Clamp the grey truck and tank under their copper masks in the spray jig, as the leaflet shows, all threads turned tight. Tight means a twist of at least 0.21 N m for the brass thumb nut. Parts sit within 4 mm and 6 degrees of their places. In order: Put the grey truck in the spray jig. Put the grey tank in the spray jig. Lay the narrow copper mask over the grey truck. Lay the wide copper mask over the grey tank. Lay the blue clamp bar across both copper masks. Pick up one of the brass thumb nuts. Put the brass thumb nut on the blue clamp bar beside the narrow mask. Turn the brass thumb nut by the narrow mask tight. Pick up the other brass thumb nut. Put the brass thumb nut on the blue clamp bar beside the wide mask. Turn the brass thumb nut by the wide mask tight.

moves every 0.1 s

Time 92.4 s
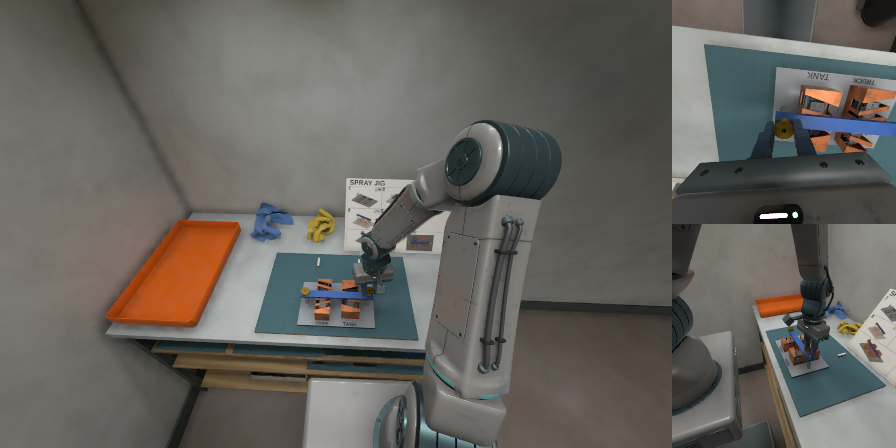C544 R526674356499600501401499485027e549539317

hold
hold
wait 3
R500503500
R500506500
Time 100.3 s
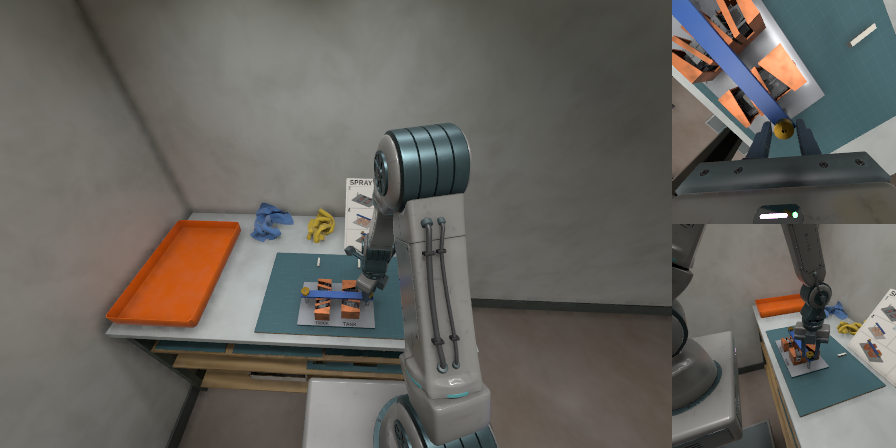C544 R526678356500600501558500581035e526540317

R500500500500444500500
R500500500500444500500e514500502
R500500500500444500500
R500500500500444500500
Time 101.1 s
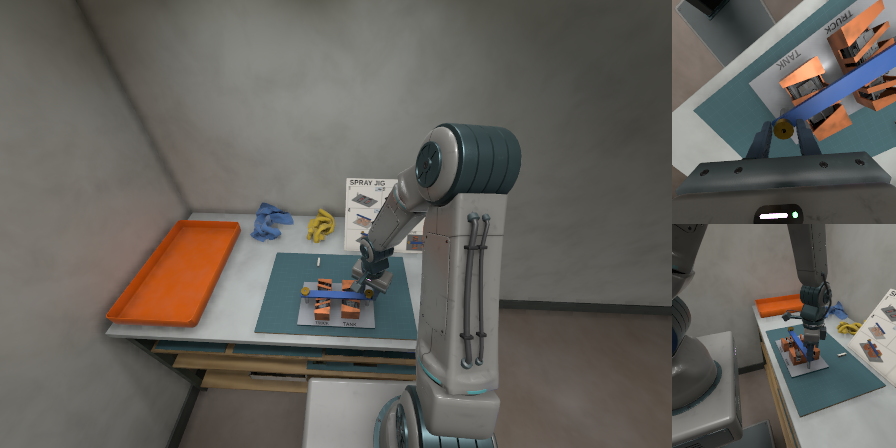C544 R526678356500600501412500548035e540540319

R500500500500481500481
R500500500500491500500
hold
hold
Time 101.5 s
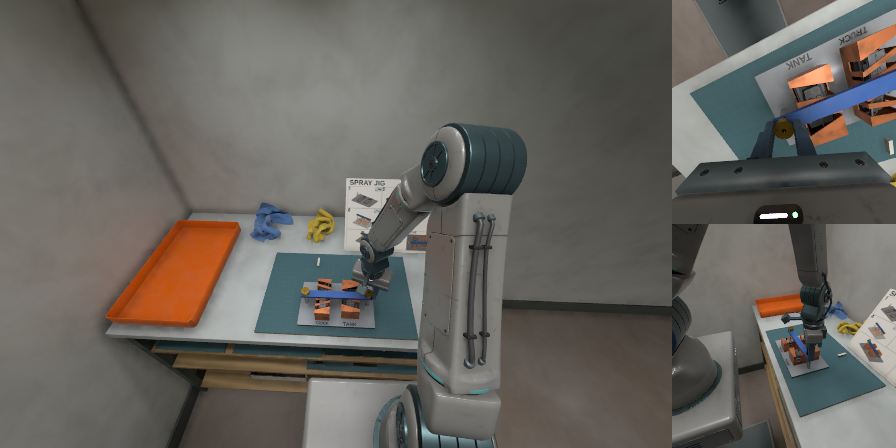C544 R526678356500600501407500536027e542540320

R500500500500503501500
R500500500500515501500
R500500499500530500500
R500500499500544500500
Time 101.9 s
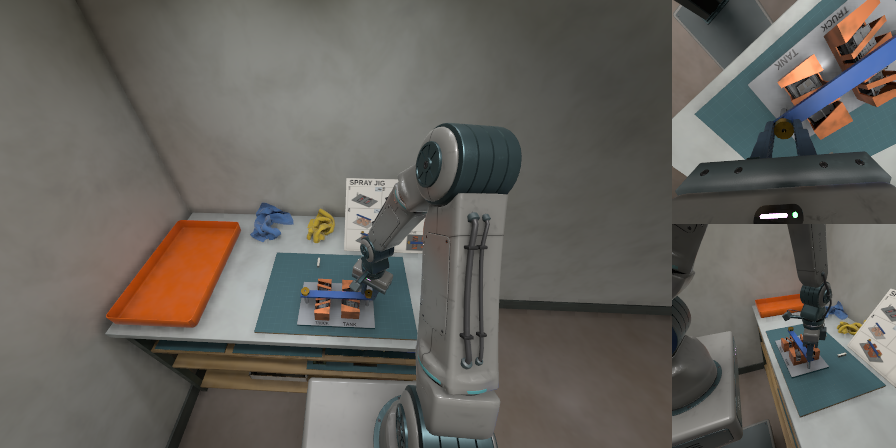C544 R526678356500600501418500557027e540540319

R500500499500553500500e479498497
R500500500500557500500
R500500500500558500500
R500500500500559500500
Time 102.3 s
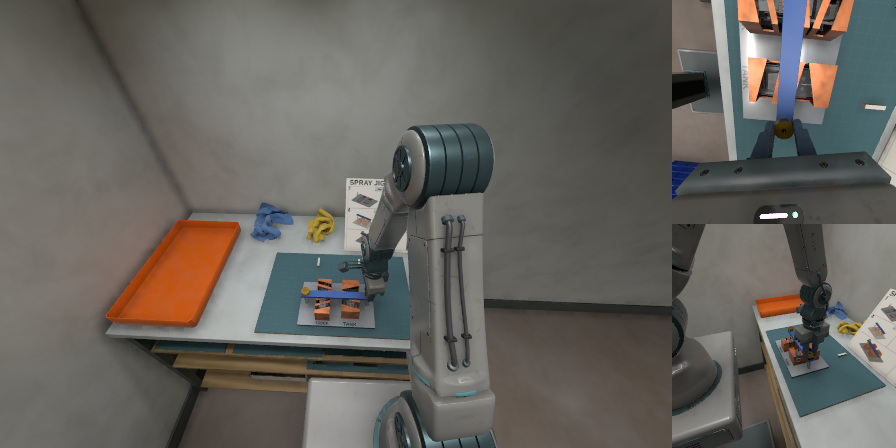C544 R526678356500600501487499599027e532540318

R500500500500559500500
R500500500500558500500
R500500500500558500500
R500500500500558500500
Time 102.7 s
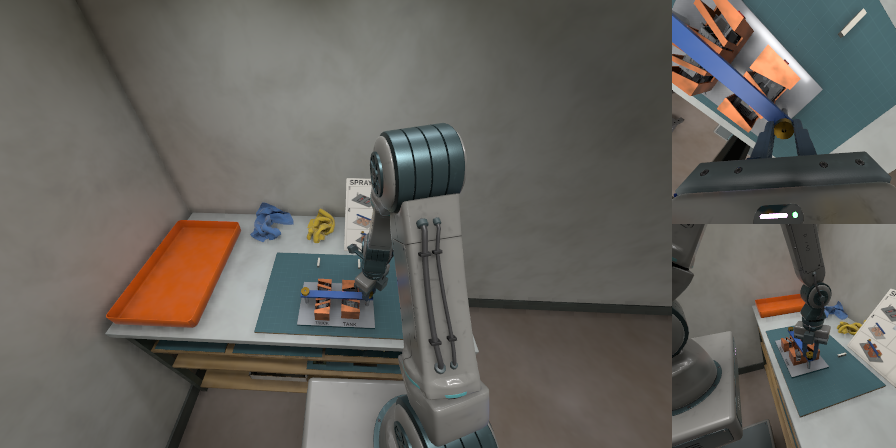C544 R526678356500600501576500564027e524540317

R500500500500558500500e477503497
R500500500500558500500
R500500500500558500500
R500500500500558500500
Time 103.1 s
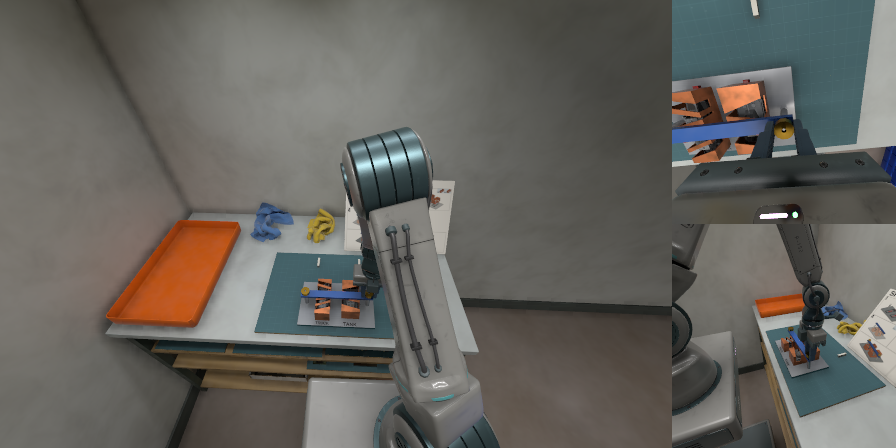C544 R526678356500600501598500482027e515541316

R500500500500558500500
R500500500500558500500
R500500500500558500500
R501500500500558500500e475510497
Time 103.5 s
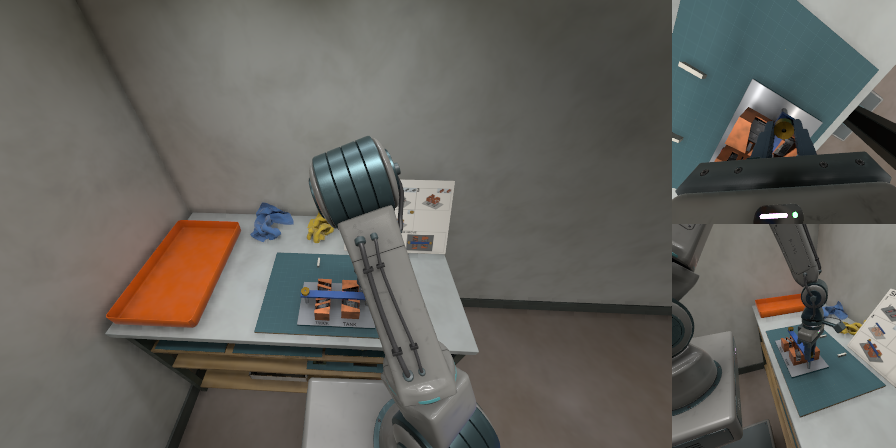C544 R526678356500600501549501413027e506544314

R501500500500558500500
R501500500500559500500
R501500500500559500500
R501500500500558500500
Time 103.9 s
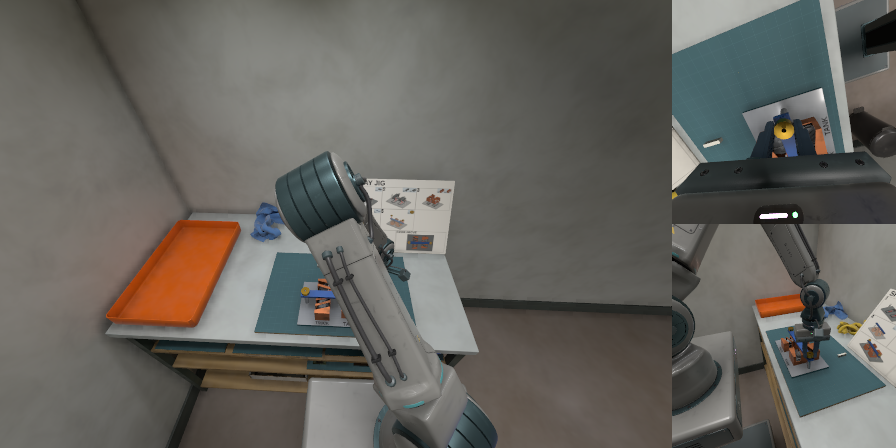C544 R526678356500600501463501407027e495549313

R501500500500558500500e475514497
R501500500500558500500
R501500500500558500500
R501500500500559500500
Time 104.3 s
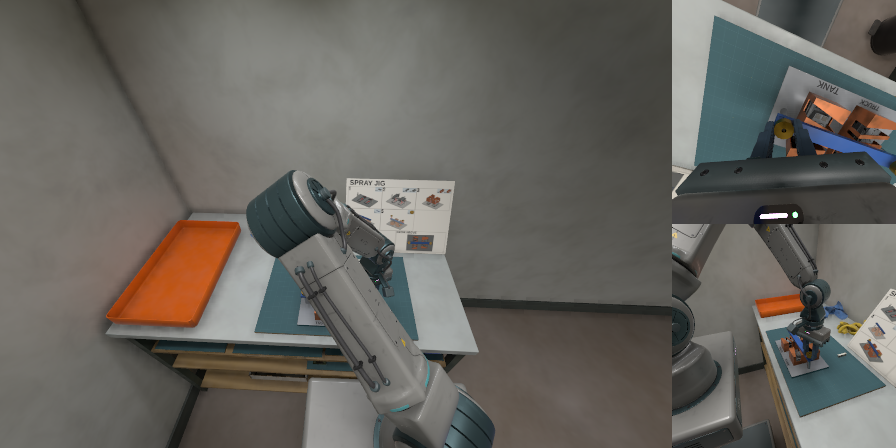C544 R526678356499600501405500469027e486555312

R500500499500557500500e480516496
R500500499500549500500
R500500500500538500500
R500500500499521500500
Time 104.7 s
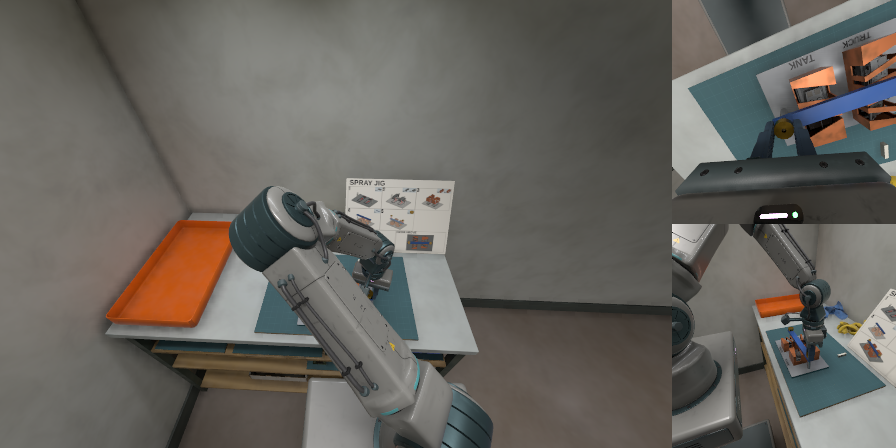C544 R526678356500600501406499534027e479560310

hold
R500500500500501500500
hold
hold
R500500500500499500510
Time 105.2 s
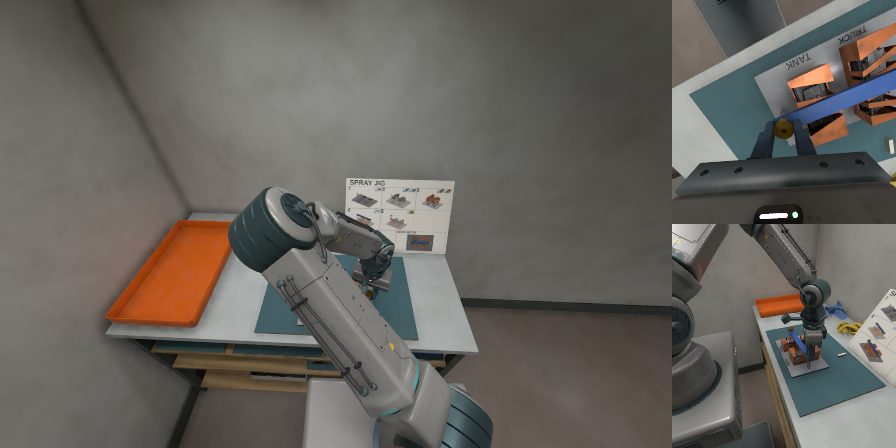C544 R526678356500600501407499537027e478561311

R500500500500500500508
R500500500500500500500
hold
R501500499500497500500
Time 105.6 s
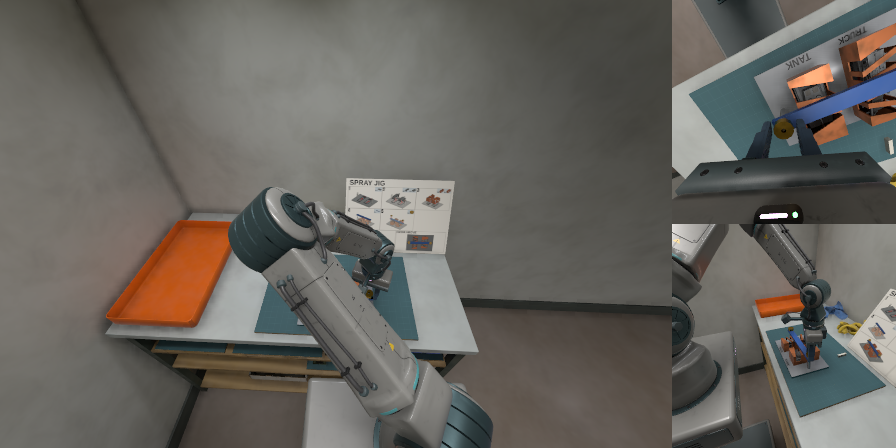C544 R526678356500600501407499536035e479561311

R501500500500486500500
R500499500500472500500e506494501
R500499500500458500500
R500500500500448500500
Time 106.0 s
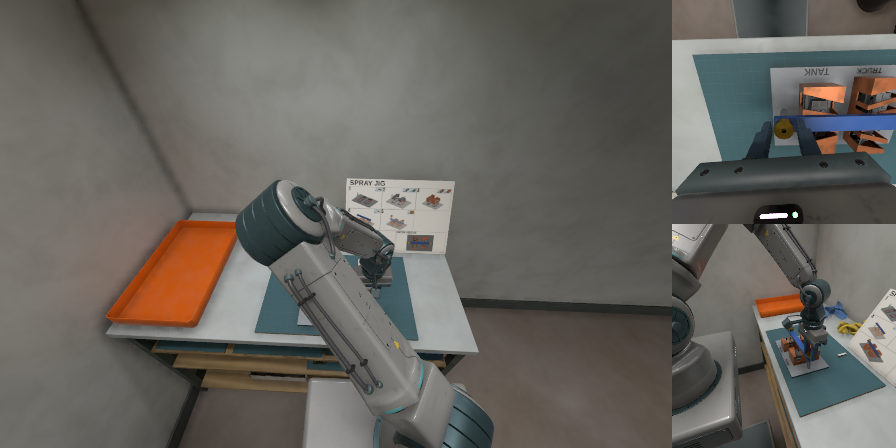C544 R526678356500600500401500487035e482558311

R500500500500444500500e518486502
R500500500500443500500
R500500500500443500500
R501500500500444500500e520487503
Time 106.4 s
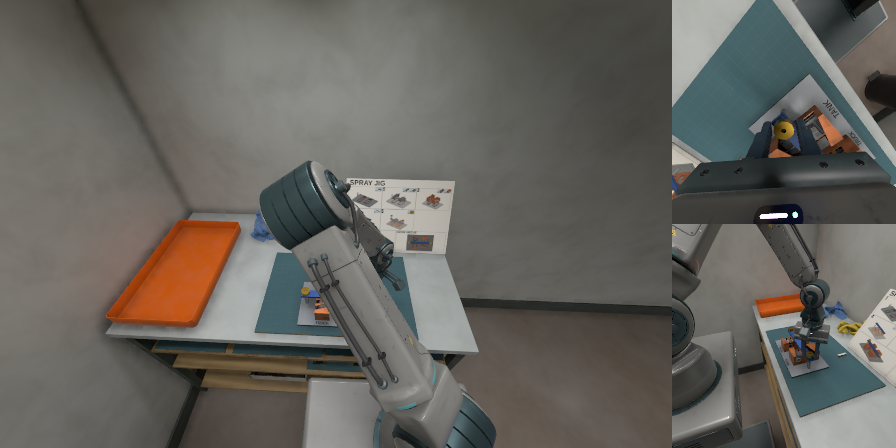C544 R526678356500600501445501417035e490552312

R501499500500444500500
R500500500500443500500
R500500500500443501500e522490503
R500500500500444501500
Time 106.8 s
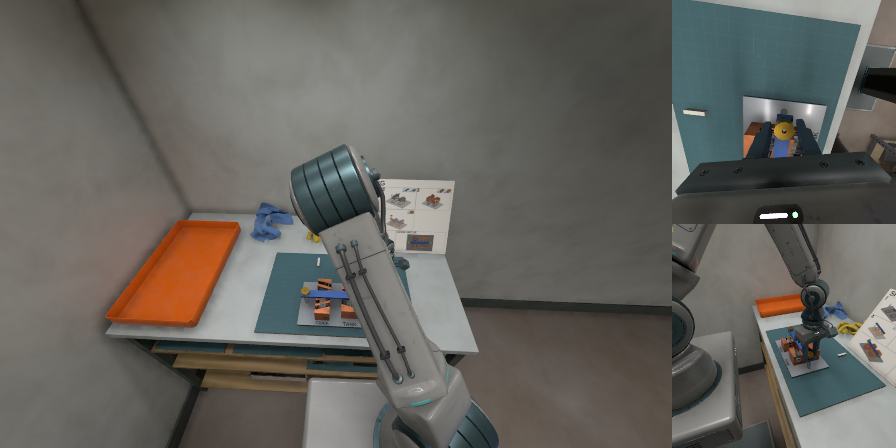C544 R526678356499600501527501404035e499546314

R500500499500444500500
R500499500500443500500
R500499500500443500500
R500500500500444500500
